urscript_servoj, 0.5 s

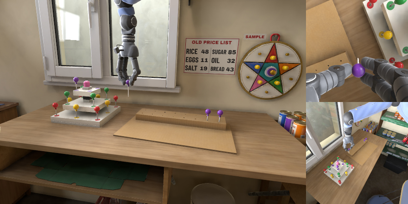R joints 114 35 -119 101 -72 16 94, 786 -213 1046, -1 1 -100, 50 86 0, 13, tips 0 -19 176, 15 16 178, -15 17 178. Torso joints 741. Base. Camera -104 -498 1196, 95 18 -26, 19 -98 2
servoj([1.9848, 0.6109, -2.0747, 1.7681, -1.2516, 0.2833, 1.6436])
rq_move(233)
set_thumb([0.000, -0.019, 0.176])
set_index([0.015, 0.016, 0.178])
set_middle([-0.015, 0.017, 0.178])
set_torso([0.741])
set_base([0.000, 0.000, 0.0000])

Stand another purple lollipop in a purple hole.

servoj([2.0107, 0.4318, -2.0329, 1.7205, -1.2377, 0.3628, 1.6745])
rq_move(255)
set_thumb([0.000, -0.011, 0.173])
set_index([0.015, 0.011, 0.176])
set_middle([-0.015, 0.009, 0.176])
set_torso([0.742])
